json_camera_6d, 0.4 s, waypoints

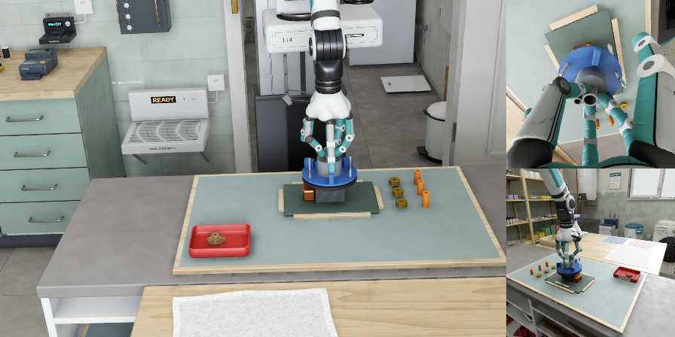R 177 -43 1646, 6 89 45, 96 -17 22, 18, tips 0 -17 146, 89 -29 145, 10 14 146, -11 14 146, -100 -33 140. Base. Camera 849, -6 -89 -44
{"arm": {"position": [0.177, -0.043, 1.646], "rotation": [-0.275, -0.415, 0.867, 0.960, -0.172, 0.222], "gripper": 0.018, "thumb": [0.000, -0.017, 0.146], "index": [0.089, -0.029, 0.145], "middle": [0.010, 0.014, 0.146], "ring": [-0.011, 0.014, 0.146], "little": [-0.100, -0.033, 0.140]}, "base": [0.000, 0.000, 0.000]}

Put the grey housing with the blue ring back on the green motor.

{"arm": {"position": [0.177, -0.043, 1.647], "rotation": [-0.275, -0.415, 0.867, 0.960, -0.172, 0.222], "gripper": 0.026, "thumb": [0.000, -0.022, 0.146], "index": [0.092, -0.030, 0.144], "middle": [0.013, 0.018, 0.147], "ring": [-0.014, 0.018, 0.147], "little": [-0.101, -0.033, 0.139]}, "base": [0.000, 0.000, 0.000]}
